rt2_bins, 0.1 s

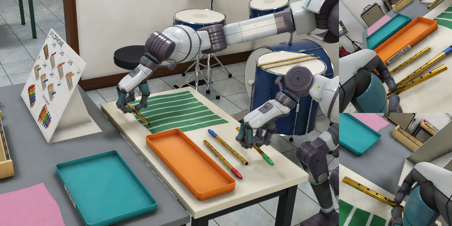R 973 -173 40, 0 0 -100, 100 1 0, 2, tips 24 41 133, 27 71 135, 9 56 79. L 721 212 39, 3 0 -100, -100 6 -3, 2, tips 24 -41 133, 27 -70 135, 9 -56 78. Base. Camera 1524 1232 815, -39 -80 -46, -90 44 2

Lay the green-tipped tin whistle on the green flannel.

0 116 125 126 128 128 127 255 128 128 128 128 128 128 128 128 128 139 117 129 128 124 130 255 128 128 128 128 128 128 128 128 128 128 128 128
